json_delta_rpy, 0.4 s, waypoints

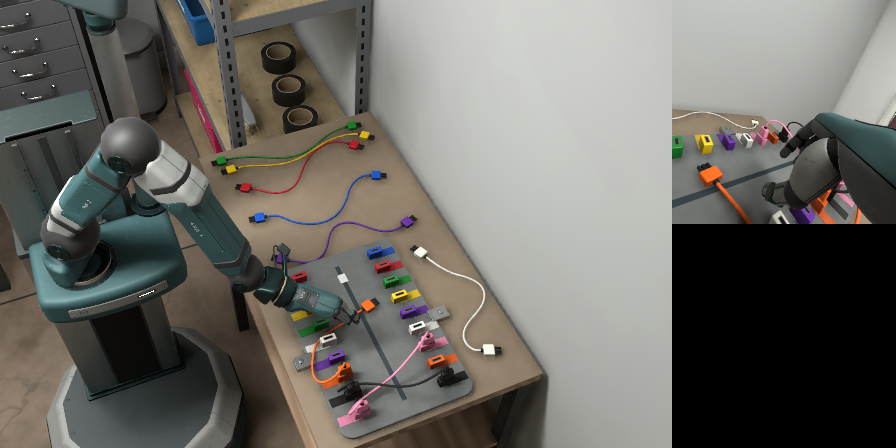R 363 475 87, 5 52 -86, 78 51 36, 25, tips 15 19 124, 15 75 125, 6 43 74. Base. Camera 1179 123 1434, -60 24 -76, 38 92 0

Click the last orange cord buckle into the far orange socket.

{"arm": {"position": {"x": -22.6, "y": 16.0, "z": -20.2}, "rotation": {"roll": 13.3, "pitch": 20.0, "yaw": -7.9}, "grip": 0.25, "thumb": {"thumb_x": 0.3, "thumb_y": 0.6, "thumb_z": -0.1}, "middle": {"middle_x": 0.0, "middle_y": 0.4, "middle_z": -0.6}}, "base": {"forward": 0.2, "left": 0.0, "turn_left": 0.0}}
